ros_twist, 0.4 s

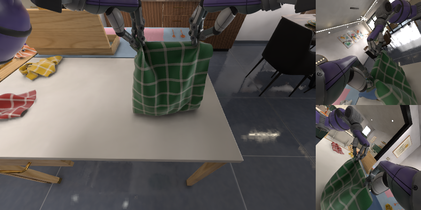R 516 -106 1110, 27 23 -93, 53 77 35, 0, tips 12 55 117, 23 51 124, 3 60 127, -12 50 122. L 517 52 1109, 26 -24 -94, -52 78 -34, 0, tips 16 -39 124, 22 -54 127, 1 -52 127, -12 -47 122. Base. Head 0 50. Camera 181 0 1247, 64 0 -77, 0 -100 0

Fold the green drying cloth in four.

right_twist: {linear: {x: -0.078, y: 0.000, z: -0.072}, angular: {x: -0.07, y: 0.11, z: 0.14}}
right_gripper: {position: 0.000}
right_thumb: {thumb_x: 0.000, thumb_y: 0.000, thumb_z: 0.000}
right_index: {index_x: 0.000, index_y: 0.000, index_z: 0.000}
right_middle: {middle_x: 0.000, middle_y: 0.000, middle_z: 0.000}
right_ring: {ring_x: 0.000, ring_y: 0.000, ring_z: 0.000}
left_twist: {linear: {x: -0.079, y: 0.000, z: -0.073}, angular: {x: 0.05, y: 0.11, z: -0.11}}
left_gripper: {position: 0.000}
left_thumb: {thumb_x: 0.000, thumb_y: 0.000, thumb_z: 0.000}
left_index: {index_x: 0.001, index_y: 0.002, index_z: -0.003}
left_middle: {middle_x: 0.000, middle_y: 0.000, middle_z: 0.000}
left_ring: {ring_x: 0.000, ring_y: 0.000, ring_z: 0.000}
cmd_vel: {linear: {x: 0.000, y: 0.000}, angular: {z: 0.000}}
head: {pan: 0.00, tilt: 0.00}
